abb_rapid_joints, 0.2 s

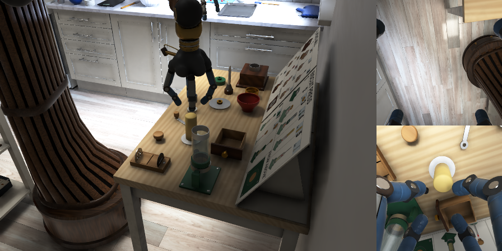R joints -32 95 100 103 88 79 103, 664 -401 1054, 1 -1 -100, 99 12 0, 62, tips 0 -41 179, 40 -1 179, 0 41 179, -41 1 179. L joints 60 101 -93 106 -81 84 -25, 662 347 1142, 0 0 -100, 35 -94 0, 195, tips 0 110 179, 110 0 179, 0 -110 179, -110 0 179. Torso joints 406. Base. Camera 719 -1293 1576, -6 82 -57, 100 6 -3
T_ROB_R: MoveAbsJ [-32.4,95.1,100.2,103.1,87.8,78.6,103.3], vmax, fine, tool0;
T_ROB_R: g_MoveTo 61.7;
T_ROB_R: Set_thumb [0.0,-40.6,178.9];
T_ROB_R: Set_index [40.4,-0.5,178.9];
T_ROB_R: Set_middle [0.5,40.8,179.2];
T_ROB_R: Set_ring [-40.9,0.5,178.8];
T_ROB_L: MoveAbsJ [60.3,100.8,-93.3,105.6,-80.6,84.0,-25.3], vmax, fine, tool0;
T_ROB_L: g_MoveTo 195.4;
T_ROB_L: Set_thumb [0.0,109.7,178.8];
T_ROB_L: Set_index [109.9,0.0,178.8];
T_ROB_L: Set_middle [0.0,-109.8,178.8];
T_ROB_L: Set_ring [-109.8,0.0,178.8];
Set_torso [405.7];
Set_base [0.0,0.0,0.0];

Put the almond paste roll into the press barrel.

T_ROB_R: MoveAbsJ [-33.4,93.5,102.4,103.5,89.9,77.0,98.6], vmax, fine, tool0;
T_ROB_R: g_MoveTo 61.4;
T_ROB_R: Set_index [40.1,-0.6,178.8];
T_ROB_R: Set_middle [0.3,40.8,179.2];
T_ROB_R: Set_ring [-41.4,1.3,178.4];
T_ROB_L: MoveAbsJ [60.2,100.8,-93.3,105.6,-80.6,84.0,-25.2], vmax, fine, tool0;
Set_base [0.0,0.1,0.0];
